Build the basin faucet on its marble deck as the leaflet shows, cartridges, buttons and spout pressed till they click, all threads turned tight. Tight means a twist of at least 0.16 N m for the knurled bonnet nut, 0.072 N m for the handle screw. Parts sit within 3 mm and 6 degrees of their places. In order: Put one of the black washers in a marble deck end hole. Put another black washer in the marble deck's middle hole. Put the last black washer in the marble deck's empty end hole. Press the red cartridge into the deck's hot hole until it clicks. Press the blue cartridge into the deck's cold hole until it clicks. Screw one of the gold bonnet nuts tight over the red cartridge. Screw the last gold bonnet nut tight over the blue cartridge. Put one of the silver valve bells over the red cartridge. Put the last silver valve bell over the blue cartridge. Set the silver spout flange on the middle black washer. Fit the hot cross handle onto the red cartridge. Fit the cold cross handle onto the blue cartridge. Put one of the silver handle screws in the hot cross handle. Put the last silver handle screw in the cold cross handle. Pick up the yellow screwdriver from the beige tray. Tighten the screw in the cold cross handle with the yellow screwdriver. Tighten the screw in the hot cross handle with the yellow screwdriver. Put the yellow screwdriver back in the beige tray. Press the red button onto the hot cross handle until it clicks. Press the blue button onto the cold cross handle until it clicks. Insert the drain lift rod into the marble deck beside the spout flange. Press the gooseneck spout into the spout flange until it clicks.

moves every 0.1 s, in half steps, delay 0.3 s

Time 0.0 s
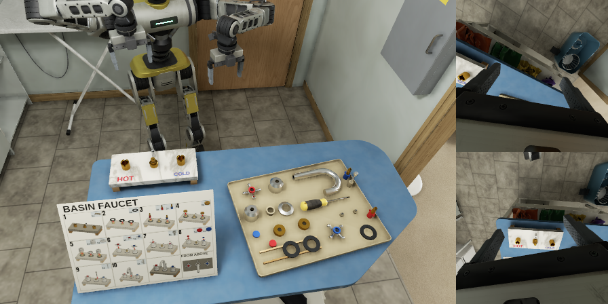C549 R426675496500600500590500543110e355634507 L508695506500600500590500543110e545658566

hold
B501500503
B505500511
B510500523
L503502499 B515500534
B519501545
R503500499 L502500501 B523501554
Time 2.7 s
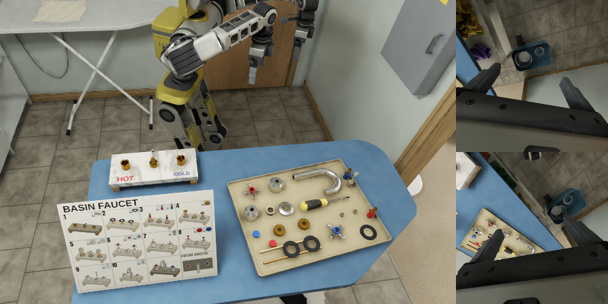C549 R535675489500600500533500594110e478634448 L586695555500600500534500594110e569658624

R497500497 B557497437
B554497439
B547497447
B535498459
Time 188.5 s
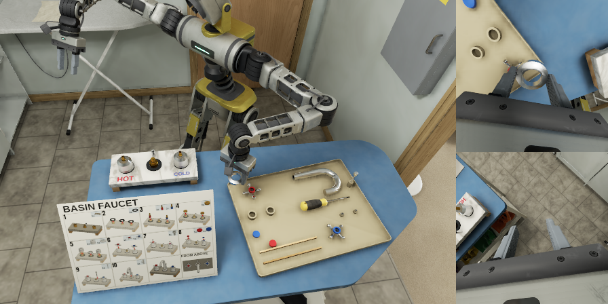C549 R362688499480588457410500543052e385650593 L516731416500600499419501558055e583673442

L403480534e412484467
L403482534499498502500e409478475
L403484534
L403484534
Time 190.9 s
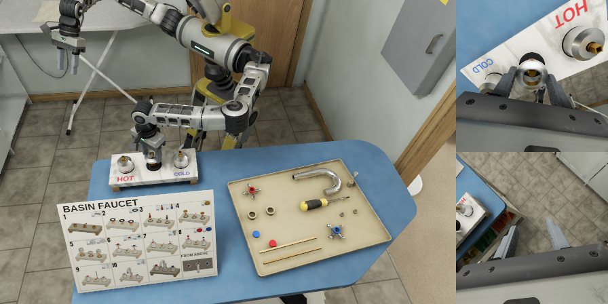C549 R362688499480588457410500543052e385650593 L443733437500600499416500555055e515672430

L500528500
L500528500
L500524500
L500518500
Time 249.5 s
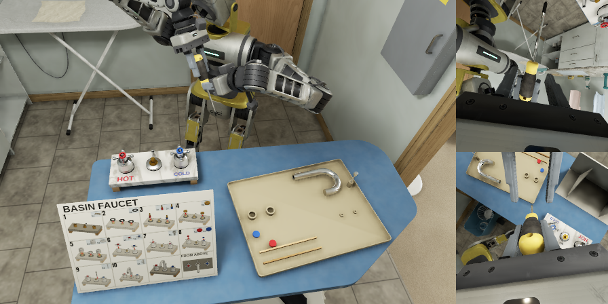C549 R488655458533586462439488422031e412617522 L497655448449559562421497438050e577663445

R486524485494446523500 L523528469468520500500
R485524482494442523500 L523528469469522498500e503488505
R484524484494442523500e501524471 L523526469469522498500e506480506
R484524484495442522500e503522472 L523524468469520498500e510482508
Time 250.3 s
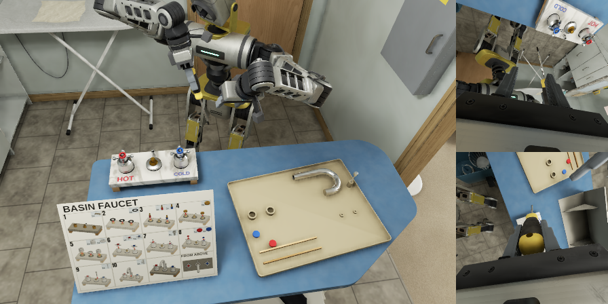C549 R483664452529593477512473404031e412627510 L509664434467584543407478471050e576657446

R484524484496438518500e511522474 L521524467471520499500e521486513
R483524482496438518500 L521524467471520499500e520492511
R483524482496440518500 L522524465468520500500
R482522484497440516500 L522522465468520500500
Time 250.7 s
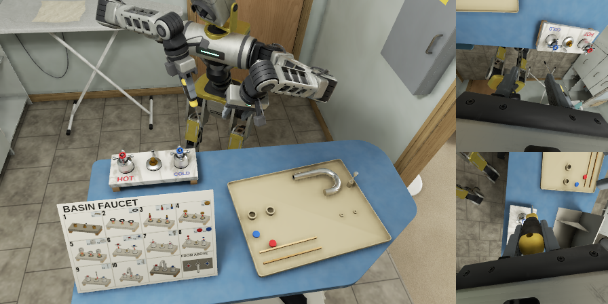C549 R479669449523596485556475421031e413632504 L514670427473592528404474491050e579654448

R482522484497438516500 L521522467471520499500
R483524482499438516500 L519522466471520499500
R483524482499438515500 L519522466468520500500
R485524482500438513500 L519522466468520500500
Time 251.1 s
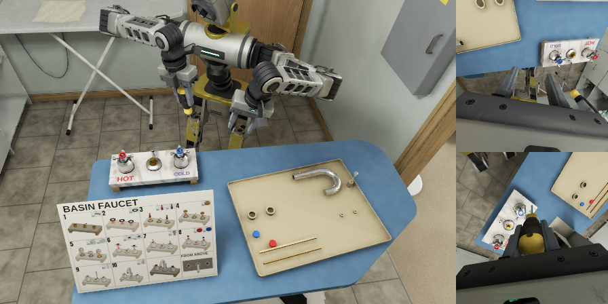C549 R476674445517598491585481451031e415637498 L518675420476596512404475509050e584654450

R483522482500438513500 L521522467471520499500
R482522484502440513500 L519520466471520499500
R485518487501450511500 L519520466470520501500
R491512489501464509500 L519520466470520501500
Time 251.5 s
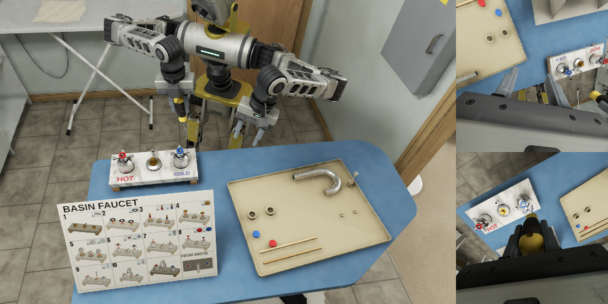C549 R472680441508600498600492501031e419642494 L523680412477597491407481532050e589657452

R494506494500478506500 L519520466470518501500
L519518468471518499500
R500500500500498500500 L514514475477516499500
L510510482483512501500
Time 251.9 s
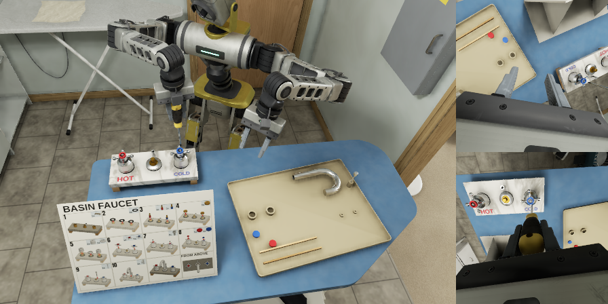C549 R469683438501600500594499534031e422644491 L527685405475593473413491549050e595661456

R500500500 L506506489489506501500
hold
L500500500
hold
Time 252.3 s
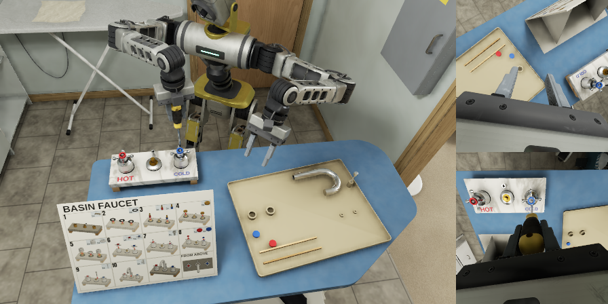C549 R469683438501600500593499536031e422645491 L530688400472588462419500558050e600665459

hold
R499506504500506500500
R497512510499514502500e491496508
R497520510499514502500e489498507
R498522508500510500500
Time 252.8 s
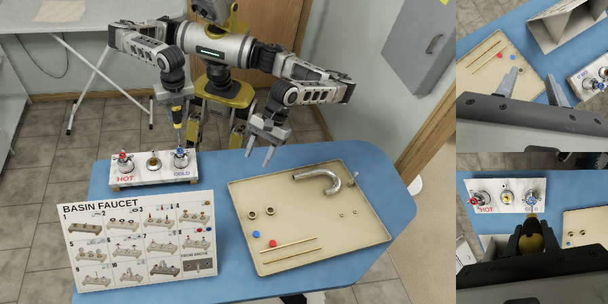C549 R469683438501600500593499536031e422645491 L530688399472588461419500558050e601665460

R499522504
R499518502
R500514500
R500512500500508500500
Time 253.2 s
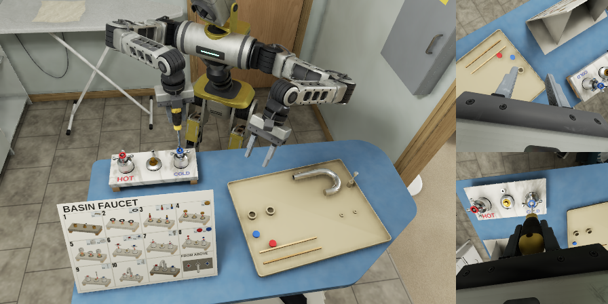C549 R468688440500600500596500527031e420645492 L530687399472588461419500558050e601666460

R500508500500548500500
R500508500500588500500
R498508499500606500500
R498506499500612500500e504482508
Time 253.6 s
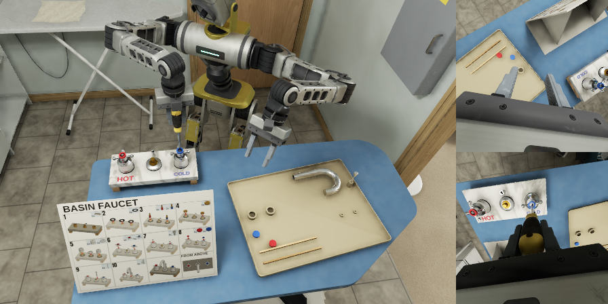C549 R469690440500600499598500520031e419646492 L530687400472588461419500558050e601665460

R498506499500612500500
R498506499500612500500
R499506502500612500500
R499506502500612500500e508478509
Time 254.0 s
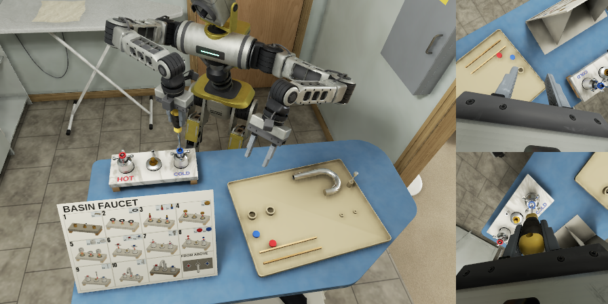C549 R468690440500600500583500445031e419643493 L530688400472588461419500558050e601666460

R499506502500612500500
R500506500502612501500
R500506500502612501500
R501506503500612500500e511476510
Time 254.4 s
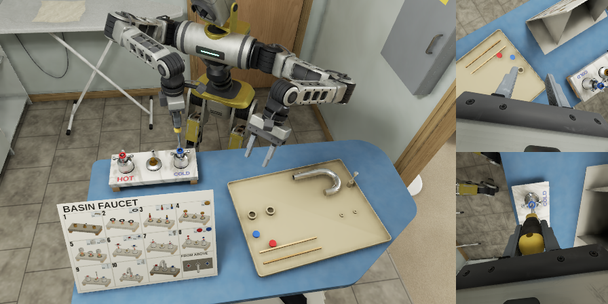C549 R468690440500600500515500401031e420639495 L530688400472588461419500558050e601666460

R501508503500612500500
R502508501500612500500
R502508501502612501500
R502508501502612501500e522476511
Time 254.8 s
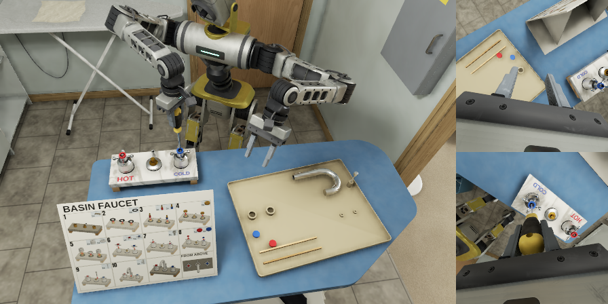C549 R468690441500600500437500423031e422635497 L530687400472588461419500558050e601665460

R502508501500612500500
R502508501500612500500
R503508499502612501500
R503508499502612501500
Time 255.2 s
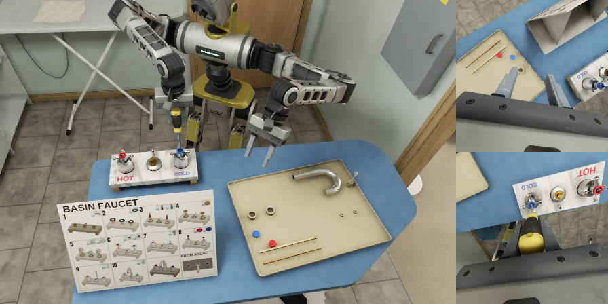C549 R468690441500600500400500495031e426630499 L530688400472588461419500558050e601665460

R502508501500612500500e532476512
R502508501500612500500e530480512
R501508498502612501500e518492504
R501508498502604501500e503502497
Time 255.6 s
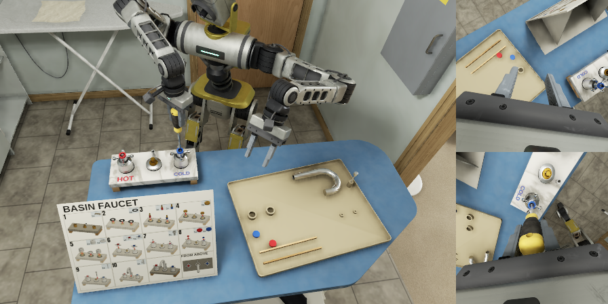C549 R469690440500600500422500563031e430626501 L530688400472588461419500558050e601665460

R500506500500566500500e495504496
R500506500500524500500
hold
hold
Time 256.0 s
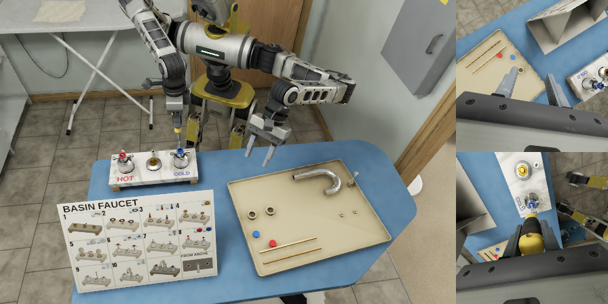C549 R469691440500600499498501600031e434623503 L530687400472588461419500558050e601665460

R500496500
R500488500502492501500
R502486501502456501500
R501494503500416500500
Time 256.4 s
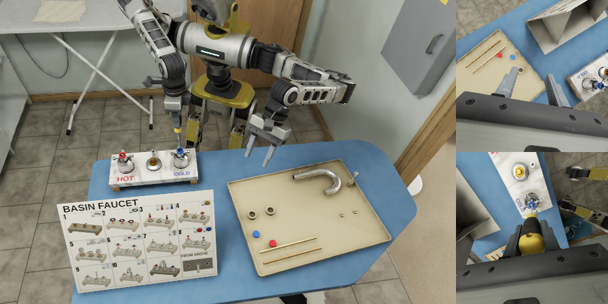C549 R469690440500600499503501600031e434623503 L530687400472588461419500558050e601665460

R499498502500398500500
R497500501500394500500
R500500500500392500500
R499500502500394500500e482518492
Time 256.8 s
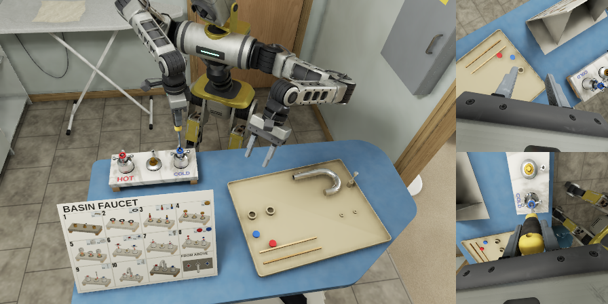C549 R469689441500600500462500592031e432625502 L530688399472588461419500558050e601665460

R497500501500394500500
R497500501500394500500
R498500499500394500500
R498500499500392500500
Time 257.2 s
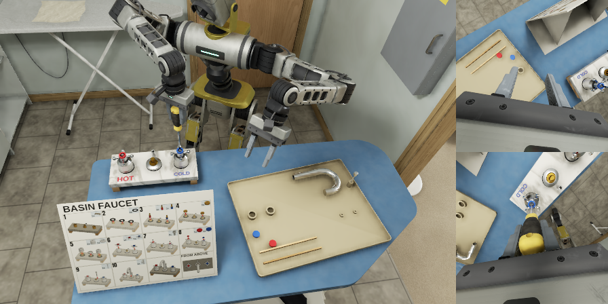C549 R469689441500600500411500546031e427629499 L530688399472588461419500558050e601666460

R498500499500392500500e488518492
R498500499500394500500
R501500498500394500500
R499500497502394501500
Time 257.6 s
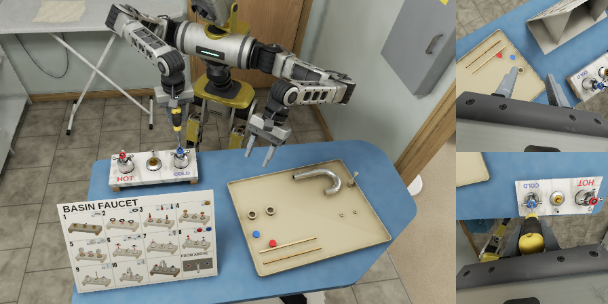C549 R468689441500600500405500468031e423634497 L530687399472588461419500558050e601666460

R499500497502394501500
R500500500500394500500e494514494
R500500500500392500500
R501500498500392500500
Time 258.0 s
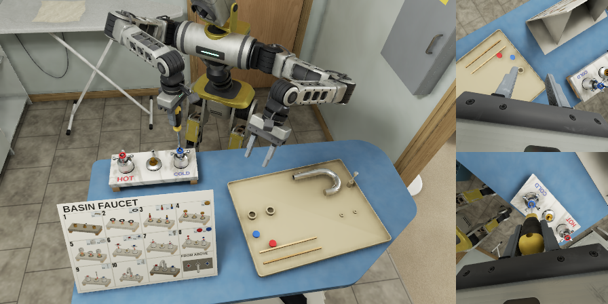C549 R468689440500600500466500406031e421639495 L530688399472588461419500558050e601666460

R501500496500394500500
R501500498500394500500
R501500498500394500500e500512494
R500500500502394501500
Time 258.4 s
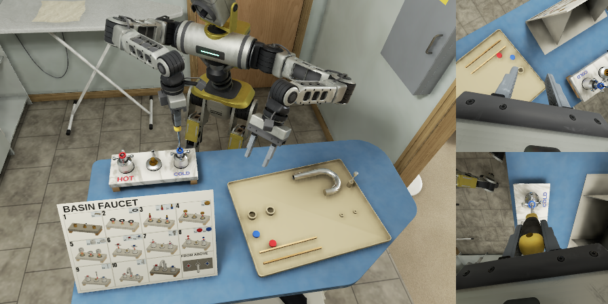C549 R468689440500600500545500410031e419642493 L530688399472588461419500558050e601665460

R503500499500392500500
R503500499500400500500
R502504501500438500500
R502512501500480500500
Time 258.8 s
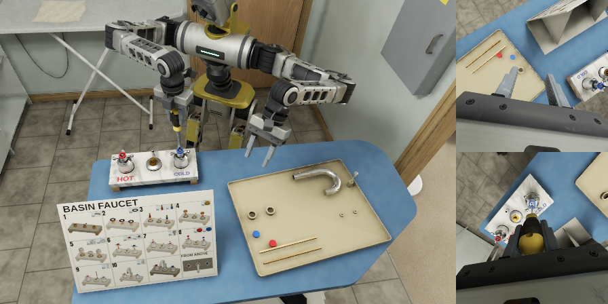C549 R468689440500600500595500469031e419646492 L530688399472588461419500558050e601666460

R500514500500512500500
R498512499500528500500
R500508500500522500500
hold
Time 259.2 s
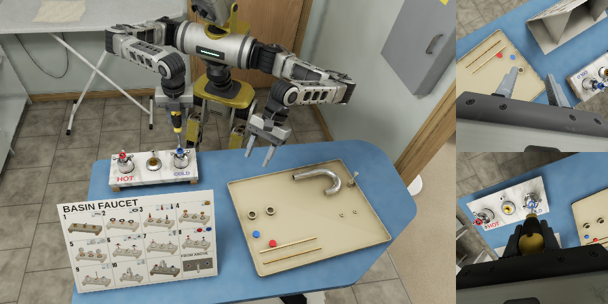C549 R468690440500600500600500505031e419649491 L530688399472588461419500558050e601666460

hold
hold
R498508499500544500500
R498508499500588500500e500486506
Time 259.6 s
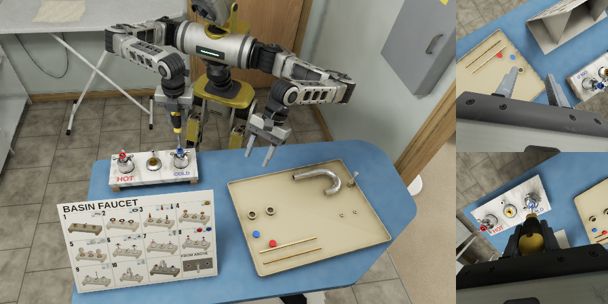C549 R468691440500600500600500493031e419648491 L530687400472588461419500558050e601665460

R498508499500604500500e499482508
R497508501500604500500e500486506
R497508501500604500500e500486506
R497508501500606500500
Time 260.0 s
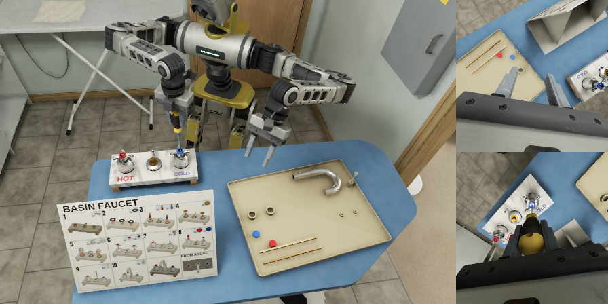C549 R468691440500600500589500454031e419647491 L530687400472588461419500558050e601666460

R499508502500606500500
R499508502500606500500
R499508502500606500500
R499508502502606501500e506482508
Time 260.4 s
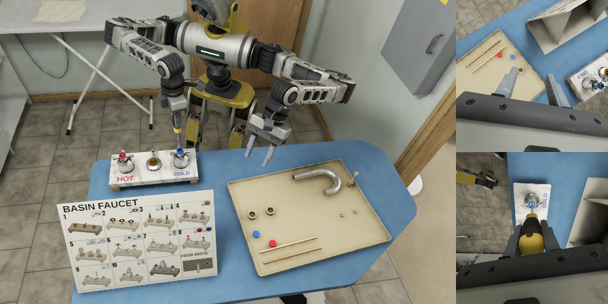C549 R468691440500600500531500405031e419643493 L530687400472588461419500558050e601665460

R500508500502604501500e510480509
R501508503502604501500e510480509
R501508503500606500500
R502508501500606500500
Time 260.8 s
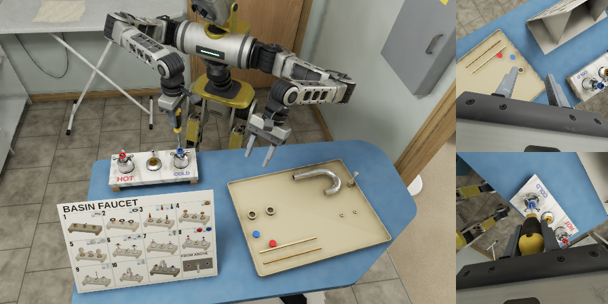C549 R468691440500600500455500411031e420640494 L530687400472588461419500558050e601665460

R502508501502606501500
R502508501502604501500
R502508501500604500500e516478509
R502508501500606500500e520476511
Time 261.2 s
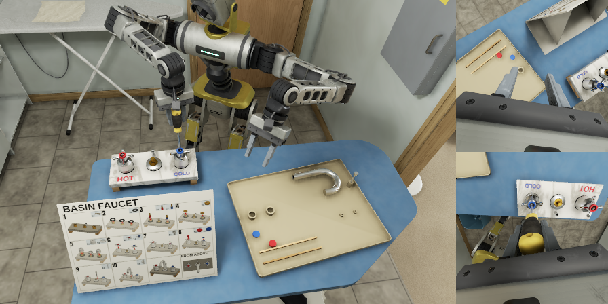C549 R468691441500600500405500468031e422635496 L530687400472588461419500558050e601665460

R503508499502606501500e520480509
R503508499502606501500e521482507
R501508498500606500500e520480509
R501508498500604500500e522480509
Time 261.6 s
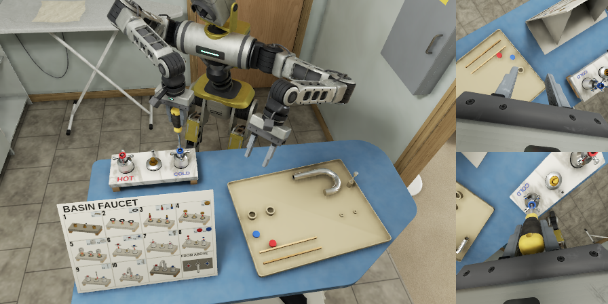C549 R469691441500600499410500543031e425631499 L530687400472588461419500558050e601666460

R501508498500604500500e525482508
R501508498500598500500e525484508
R501508498500562500500e517490506
R500506500500524500500
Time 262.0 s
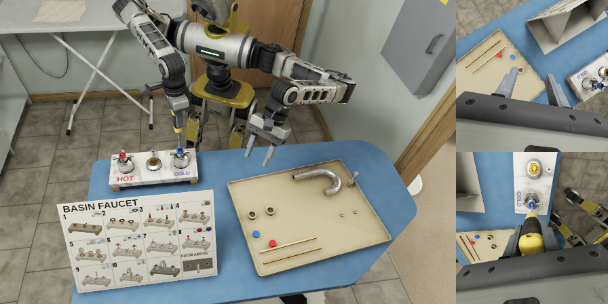C549 R469691440500600499466500594031e429626501 L530687400472588461419500558050e601665460

R500498500
R500488500500494500500
R500486500500456500500
R499492502500416500500
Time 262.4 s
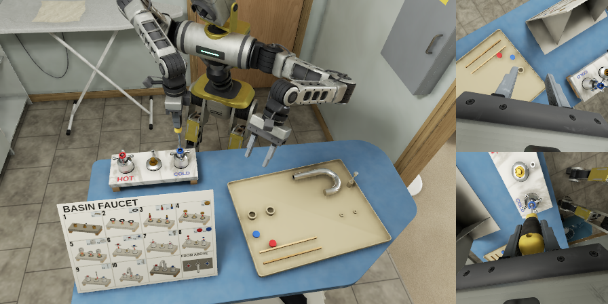C549 R469691440500600499502501600031e433624502 L530687400472588461419500558050e601665460

R499500502502398501500
R499500502502394501500
R499500502500394500500
R497500501500394500500
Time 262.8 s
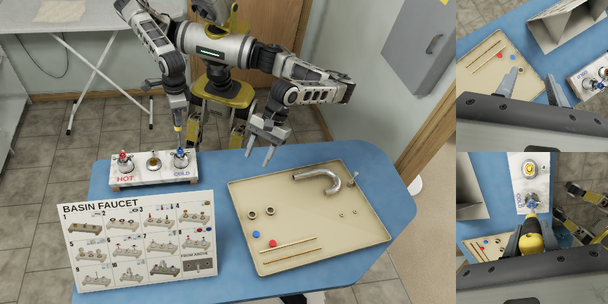C549 R469689441500600500461500592031e431625501 L530687399472588461419500558050e601665460

R497500501500394500500e484518493
R498500499500394500500
R498500499500392500500
R498500499500392500500
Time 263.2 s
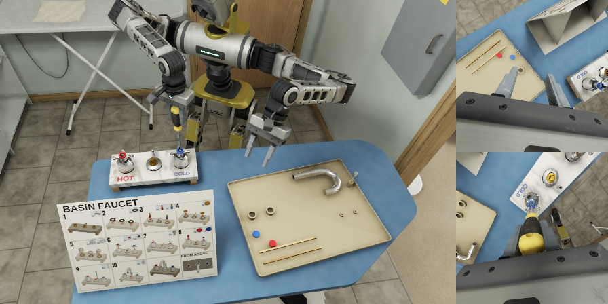C549 R469689441500600500407500537031e426630499 L530687399472588461419500558050e601665460

R498500499500394500500
R498500499502394501500e492516493
R498500499502394501500
R501500498500394500500
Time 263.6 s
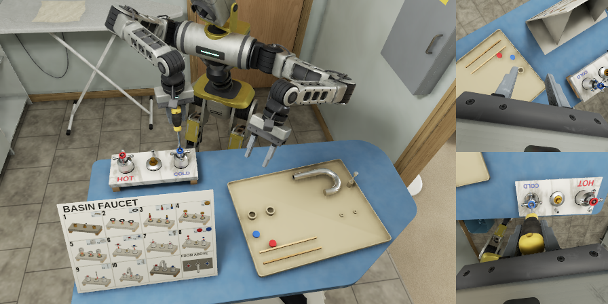C549 R468689441500600500409500458031e422635497 L530688399472588461419500558050e601666460

R501500498500394500500
R500500500500392500500
R500500500500392500500
R501500498500394500500e498514493
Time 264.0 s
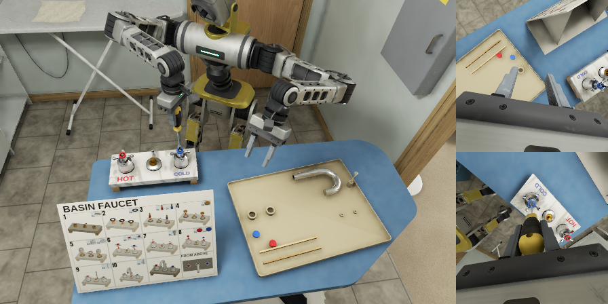C549 R468689440500600500466500406031e420639495 L530688399472588461419500558050e601665460

R499500497502394501500
R501500498502394501500
R503500499500394500500
R503500499500392500500
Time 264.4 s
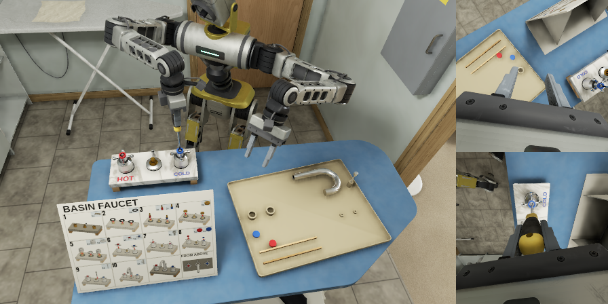C549 R468689440500600500544500410031e419643493 L530688399472588461419500558050e601665460

R503500499500392500500e499510496
R503500499500402500500
R502506501500438500500
R500512500500480500500
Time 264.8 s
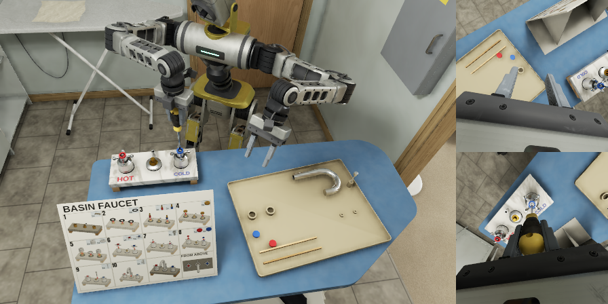C549 R468689440500600500595500470031e419647491 L530688399472588461419500558050e601666460

R498512499500512500500
R498510499500528500500
R500508500500522500500
R500508500
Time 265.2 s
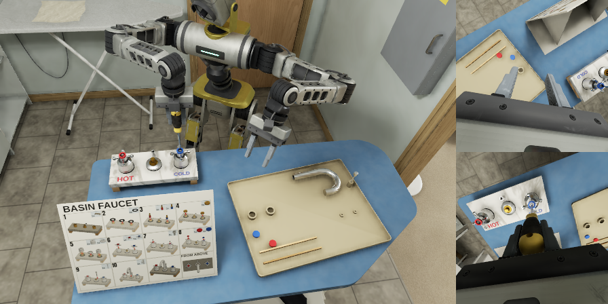C549 R468690440500600500600500505031e419649490 L530688399472588461419500558050e601665460

hold
hold
R498508499500544500500
R498508499500588500500
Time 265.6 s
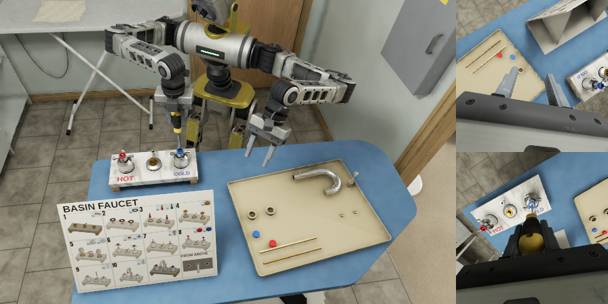C549 R468691440500600500600500493031e419649491 L530687400472588461419500558050e601665460

R498508499500604500500
R497508501500604500500e500484506
R497508501500604500500e501482509
R497508501500606500500e502484507
